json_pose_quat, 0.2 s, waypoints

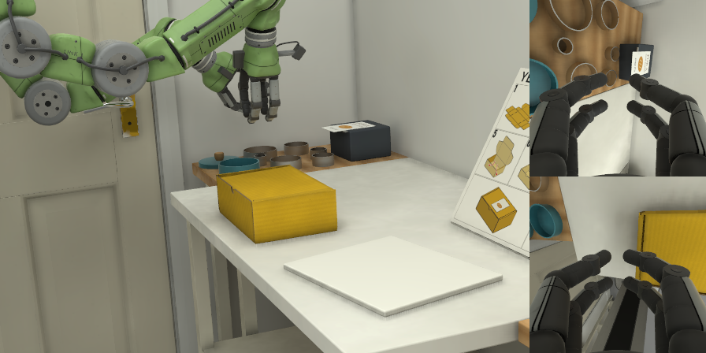R 548 -91 190, 0 31 -95, -1 -95 -31, 13, tips 19 -14 147, 18 14 147, -18 14 147, -18 -14 147. L 643 213 174, 75 15 -64, 64 1 76, 24, tips 18 20 147, 18 -20 147, -18 -20 147, -18 20 147. Base. Camera 15 -1742 467, 30 93 -23, 94 -32 -7
{"right": {"position": [0.548, -0.091, 0.190], "rotation": [0.157, -0.988, 0.007, -0.001], "gripper": 0.013, "thumb": [0.019, -0.014, 0.147], "index": [0.018, 0.014, 0.147], "middle": [-0.018, 0.014, 0.147], "ring": [-0.018, -0.014, 0.147]}, "left": {"position": [0.643, 0.213, 0.174], "rotation": [0.252, 0.614, 0.666, 0.342], "gripper": 0.024, "thumb": [0.018, 0.020, 0.147], "index": [0.018, -0.020, 0.147], "middle": [-0.018, -0.020, 0.147], "ring": [-0.018, 0.020, 0.147]}, "base": [0.000, 0.000, 0.000]}

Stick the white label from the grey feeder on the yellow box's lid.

{"right": {"position": [0.548, -0.089, 0.190], "rotation": [0.155, -0.988, 0.007, -0.001], "index": [0.018, 0.015, 0.147], "middle": [-0.018, 0.015, 0.147], "ring": [-0.018, -0.015, 0.147]}, "left": {"position": [0.642, 0.215, 0.173], "rotation": [0.252, 0.613, 0.666, 0.341], "index": [0.018, -0.021, 0.147]}}
